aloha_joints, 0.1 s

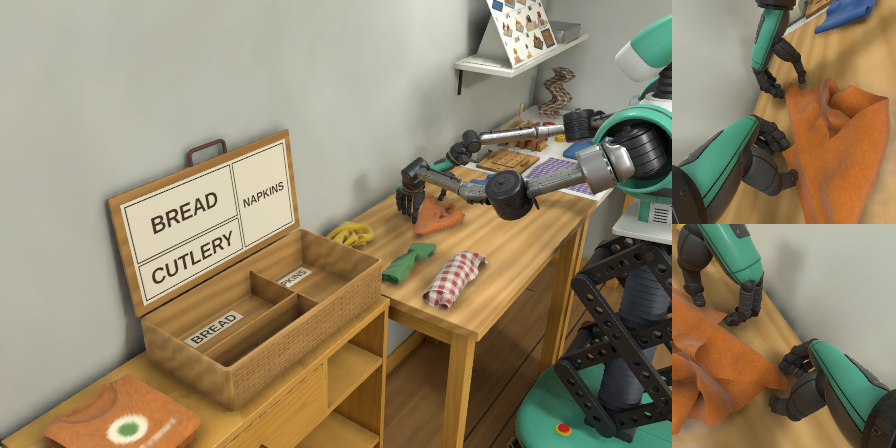R joints 67 14 -71 55 51 -45 17, 662 -25 817, 3 2 -100, 90 43 3, 42, tips 15 18 124, 21 76 126, 4 76 125, -12 76 122, -28 78 109. L joints 63 24 -57 52 80 -56 -42, 639 130 814, 0 1 -100, -57 82 1, 36, tips 15 -21 124, 21 -72 125, 4 -73 125, -13 -73 122, -27 -75 109. Torso joints 271. Base. Camera -218 1688 1712, 53 -71 -46, -80 -59 0
[1.096, 0.417, -0.994, 0.911, 1.389, -0.973, -0.742, 0.38, 0.015, -0.021, 0.124, 0.021, -0.072, 0.125, 0.004, -0.073, 0.125, -0.013, -0.073, 0.122, -0.027, -0.075, 0.109, 1.176, 0.248, -1.246, 0.956, 0.889, -0.787, 0.303, 0.44, 0.015, 0.018, 0.124, 0.021, 0.076, 0.126, 0.004, 0.076, 0.125, -0.012, 0.076, 0.122, -0.028, 0.078, 0.109, 0.271, 0.000, 0.000, 0.000]

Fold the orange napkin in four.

[1.095, 0.414, -0.996, 0.904, 1.389, -0.972, -0.745, 0.30, 0.015, -0.025, 0.124, 0.021, -0.069, 0.125, 0.004, -0.068, 0.125, -0.013, -0.068, 0.122, -0.027, -0.070, 0.109, 1.178, 0.242, -1.246, 0.945, 0.892, -0.785, 0.297, 0.34, 0.015, 0.023, 0.124, 0.021, 0.071, 0.126, 0.004, 0.071, 0.125, -0.012, 0.071, 0.122, -0.028, 0.073, 0.109, 0.271, 0.000, 0.000, 0.000]
